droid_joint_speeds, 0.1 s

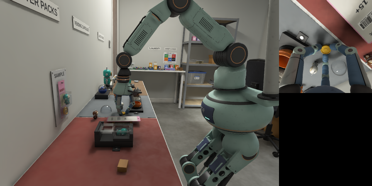R joints -7 40 95 -2 36 -2, 508 69 14, 1 0 -100, 98 19 1, 26, tips 0 -20 146, 19 11 146, -19 11 146. Torso joints 259. Base. Camera 460 822 295, -4 -97 -24, -100 4 3

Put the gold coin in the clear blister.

[-0.10, -0.26, -0.01, -0.02, 0.27, 0.15, 0.92, 0.000, 0.000, 0.000, 0.000, 0.000, 0.000, 0.000, 0.000, 0.000, 0.000, 0.000, 0.000, 0.00]
